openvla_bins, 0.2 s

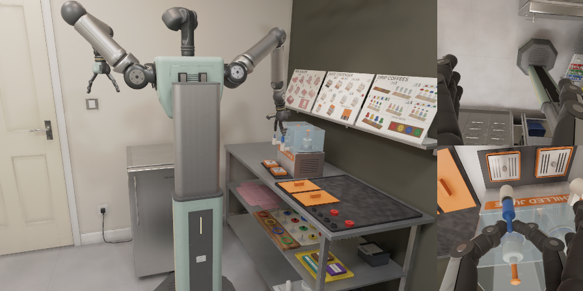R 408 -83 1922, 18 92 35, -17 -32 93, 3, tips 0 -12 145, 23 84 142, 0 9 147, -23 83 142. L -626 -303 1656, -1 96 27, 96 -7 29, 126, tips 0 76 145, 23 -74 147, 0 -74 147, -23 -74 147. Base. Camera 728, 1 -96 -27

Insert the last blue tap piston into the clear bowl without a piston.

128 131 129 128 128 128 0 128 128 128 128 128 128 128 128 128 128 128 128 128 128 128 128 128 128 255 128 128 128 128 128 128 128 128 128 128 128 128 128 128 128
